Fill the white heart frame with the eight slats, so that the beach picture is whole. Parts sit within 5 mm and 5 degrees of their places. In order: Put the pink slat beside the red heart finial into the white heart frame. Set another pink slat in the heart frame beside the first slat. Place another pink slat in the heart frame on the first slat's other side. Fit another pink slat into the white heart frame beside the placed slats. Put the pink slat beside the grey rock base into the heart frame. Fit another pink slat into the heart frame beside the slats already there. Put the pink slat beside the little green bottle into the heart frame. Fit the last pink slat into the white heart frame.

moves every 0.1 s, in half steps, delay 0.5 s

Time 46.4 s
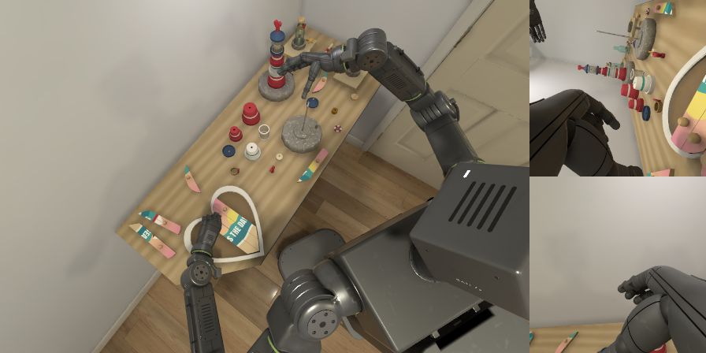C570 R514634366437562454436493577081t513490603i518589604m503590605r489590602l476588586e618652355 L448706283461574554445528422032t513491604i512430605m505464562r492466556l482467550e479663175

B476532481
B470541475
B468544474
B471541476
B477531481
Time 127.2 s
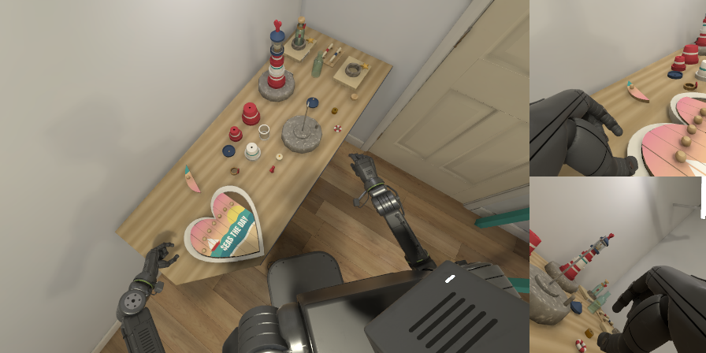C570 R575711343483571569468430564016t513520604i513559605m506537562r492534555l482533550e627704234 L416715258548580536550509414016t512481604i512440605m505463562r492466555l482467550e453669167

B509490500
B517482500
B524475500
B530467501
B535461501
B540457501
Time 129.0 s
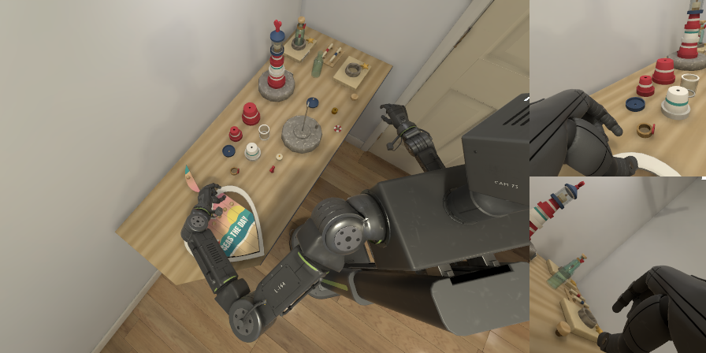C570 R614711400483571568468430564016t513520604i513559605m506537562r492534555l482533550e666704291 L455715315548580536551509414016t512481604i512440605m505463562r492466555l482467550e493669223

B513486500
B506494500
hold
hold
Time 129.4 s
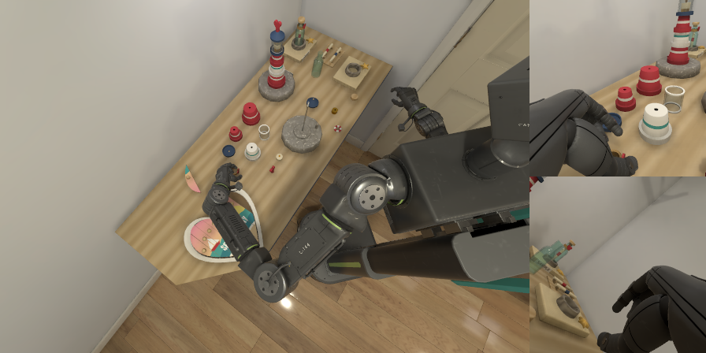C570 R627711420482571568468430564016t513520604i513559605m506537562r492534555l482533550e679704310 L469715334548580536551509414016t512481604i512440605m505463562r492466555l482467550e506669242

hold
hold
hold
hold
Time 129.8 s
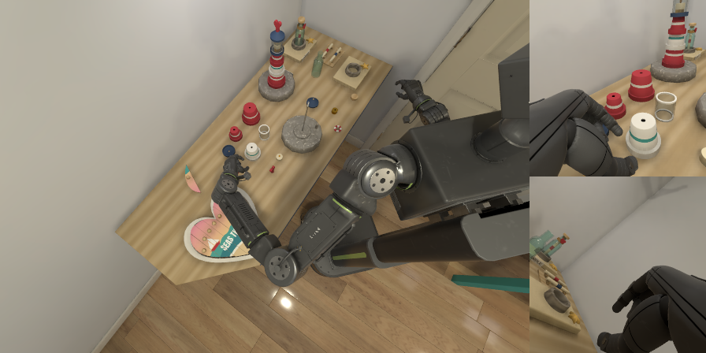C570 R632711427482571568468430564016t513520604i513559605m506537562r492534555l482533550e684704317 L474715341547580536551509414016t512481604i512440605m505463562r492466555l482467550e511669249

hold
hold
L479498498500496497500
L456496500502490496500
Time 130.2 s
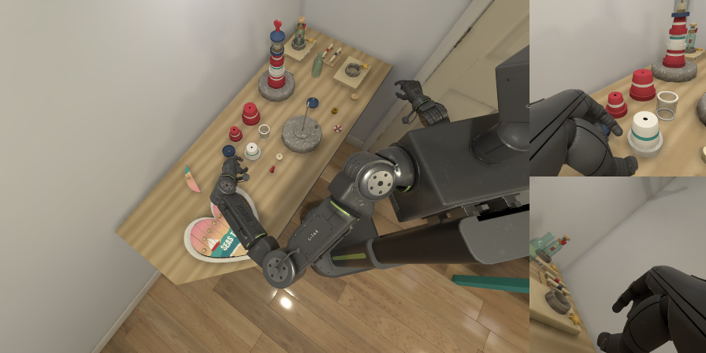C570 R631711426483571569468430564016t513520604i513559605m506537562r492534555l482533550e684704317 L473715340548580537551509415016t512481604i512440605m505463562r492466555l482467550e511669249

L436488500504470492500
L429480497507450490500
L431472493509434489500
L436470490510424490500e530510481
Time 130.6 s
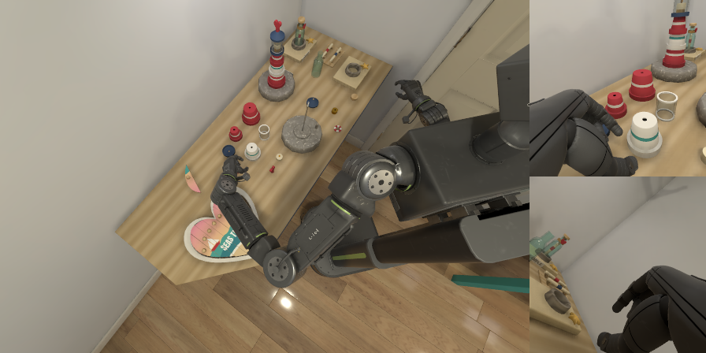C570 R632711426483571568468430564016t513520604i513559605m506537562r492534555l482533550e684704317 L473715340548580537551509414016t512481604i512440605m505463562r492466555l482467550e511669249

L438470486510418493500e538518480
L440472482511416495500e540524483
L439476480509416496500e544538496
L439480477510416497500e554570520
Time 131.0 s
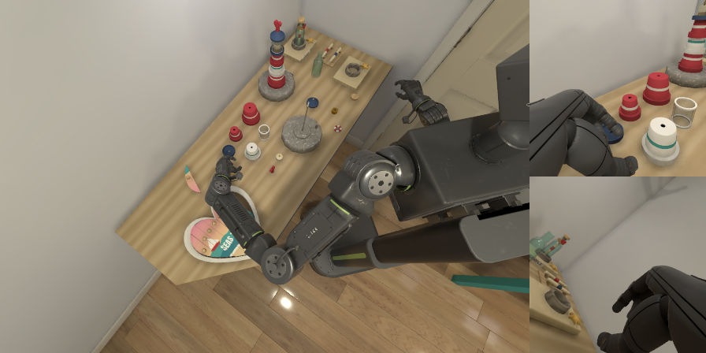C570 R632711426483571568468430564016t513520604i513559605m506537562r492534555l482533550e684704317 L465714341546578543561508421016t512481604i512440605m505463562r492466555l482467550e509670251

L438486476507414500500
L437494474504414499500
L435502475502412499500
L436510477499412498500
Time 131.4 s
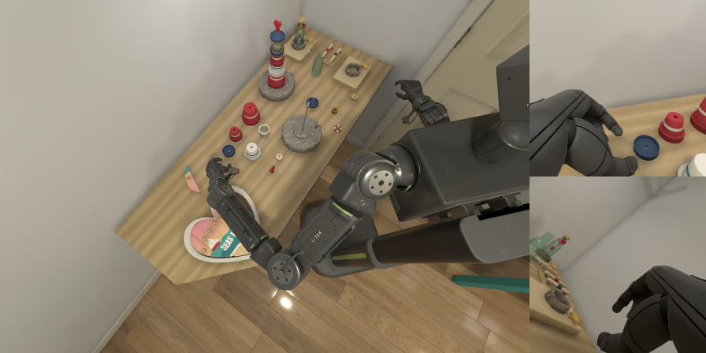C570 R632711426483571568468430564016t513520604i513559605m506537562r492534555l482533550e684704317 L454710339528573562588506453016t512481604i512440605m505463562r492466555l482467550e514671248

L437520481498412497500
L439528487494412495500e514568648
L440538496491414491500e498548654
L444544501490414490500e482528656
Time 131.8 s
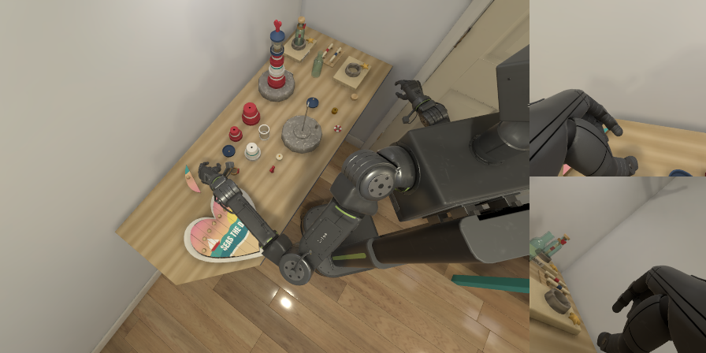C570 R632711426483571568468430564016t513520604i513559605m506537562r492534555l482533550e684704317 L443707336499570571600506496016t512481604i512440605m505463562r492466555l482467550e522684253

L445548505491414487500e472510656
L448550510492416486500e459492651
L451554514494420485500
L452556512494426485500e442458638
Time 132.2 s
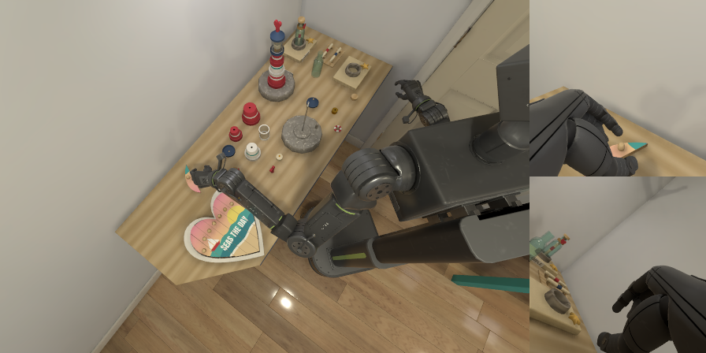C570 R632711426483571568468430564016t513520604i513559605m506537562r492534555l482533550e684704317 L432710333469571563592504540016t512481604i512440605m505463562r492466555l482467550e528698273

L457556512494440485500e444450620
L467554512495458486500e448448592
L479538508496476491500e462460557
L491522504
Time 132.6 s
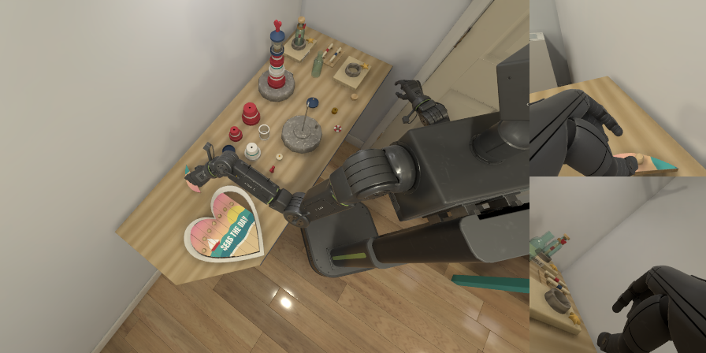C570 R632711426483571568468430564016t513520604i513559605m506537562r492534555l482533550e684704317 L422718332450576541565501576016t512481604i512440605m505463562r492466555l482467550e524701296

hold
hold
hold
hold
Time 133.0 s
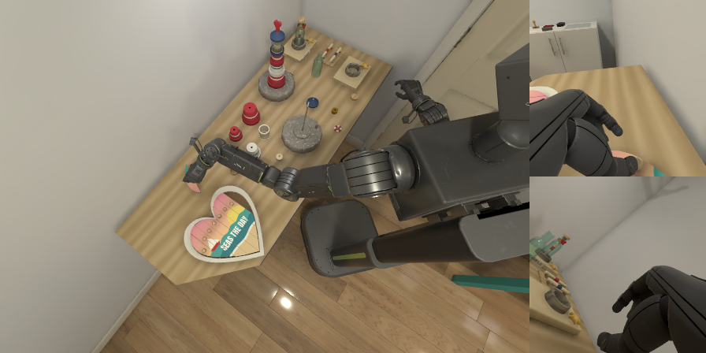C570 R632711427483571568468430564016t513520604i513559605m506537562r492534555l482533550e684704317 L414727334446581521535500594016t512481604i512440605m505463562r492466555l482467550e516695315

L500512500
L498524501
L497538502500500497500
L495542504t500498500i500502500
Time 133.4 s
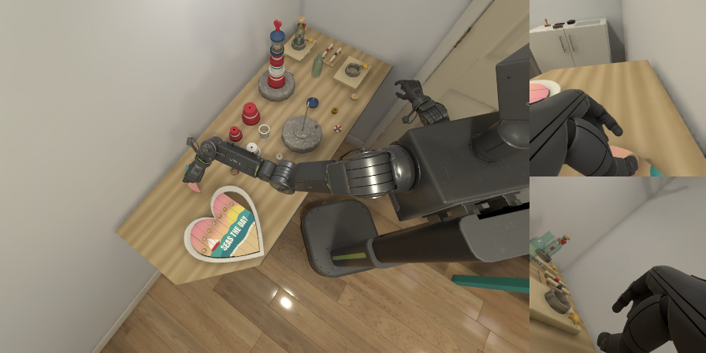C570 R632711426483571568468430564016t513520604i513559605m506537562r492534555l482533550e684704317 L413730334447583517531500595016t512481604i512440605m505463562r492466555l482467550e513692318

L494540502t500496500i500505500
L496534501
L500522500t500497500i500505500
L502512499t500497500i500505500
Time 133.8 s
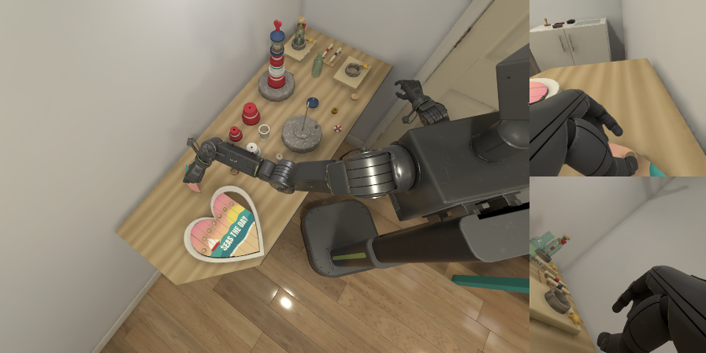C570 R632711426483571568468430564016t513520604i513559605m506537562r492534555l482533550e684704317 L412733334447583517531500595016t512481604i512440605m505463562r492466555l482467550e513691319

Lt500497500i501505500
Li501505500
Lt500497500i501505500
Lt500497501i500501500
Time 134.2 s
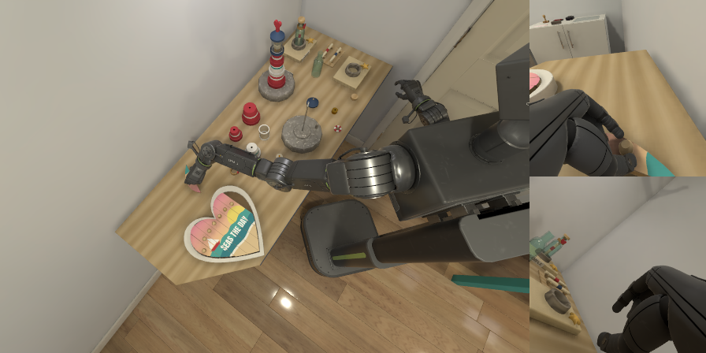C570 R632711426483571568468430564016t513520604i513559605m506537562r492534555l482533550e684704317 L411739335448583517531500595011t513477604i513445605m505463562r492466555l482467550e510689320

Lt500499500i500503499
Lt500495498i501508497m500500498r500500499l500500499
L502496499t500494498i501510497m500500497r500500497l500500498
L502478499t500492498i501510497
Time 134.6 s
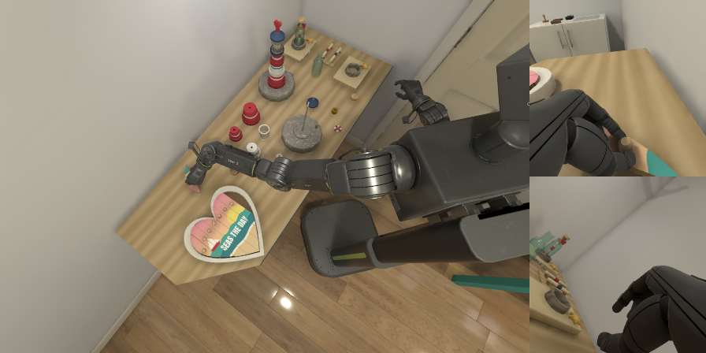C570 R632711426483571568468430564016t513520604i513559605m506537562r492534555l482533550e684704317 L411740335447583517531500595006t513475604i513449606m505463562r492466555l482467550e509689320

L506460498500504500500t500493498i501508498m500500497l500500498
L533446491501516502500t500495499i501505499m500500497r500500498l500500498
L563444484501534502500
L581452479501554502500l500499499
L584462476500570503500r499499499e592568389
L578470475498578501500t501494498e578548372
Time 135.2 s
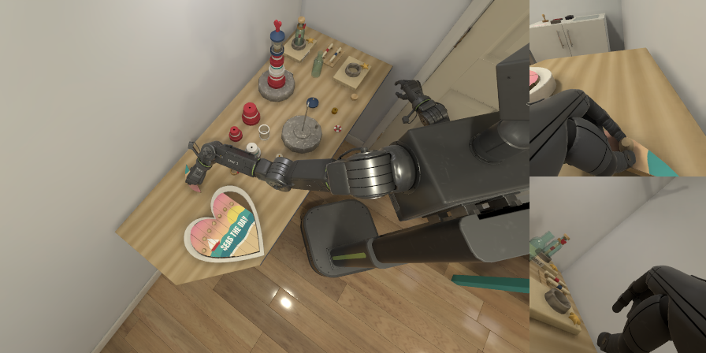C570 R632711426483571568468430564016t513520604i513559605m506537562r492534555l482533550e684704317 L411740335448583517531499595005t513475604i513451605m505463560r492466553l482467548e510689320

L574476479498584501500t501493498i501506498m500500499e561530359
L572478480500586500500t501491498i501508498r500499499l500500499e546510353
L570480481501588502500i501509497m500500498r500499498e533492348
L570480481503588500500l500500498e519472343
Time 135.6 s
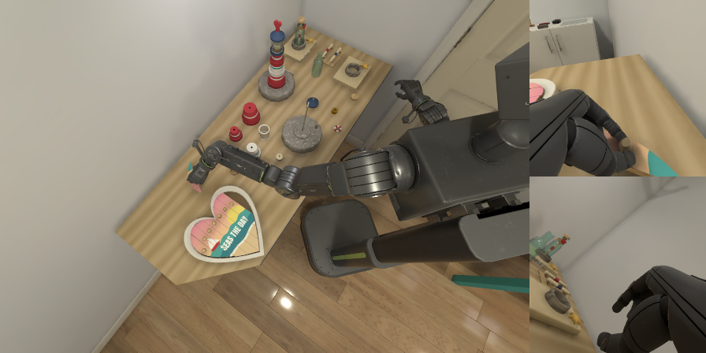C570 R632711427483571568468430564016t513520604i513559605m506537562r492534555l482533550e684704317 L418732334450583525544499590006t513475605i513450606m505463557r492466551l482467546e520697313

L569480480503586500500m500500498
L569480480502586499500r500500499
L568480481502586499500
L565480480502588499500
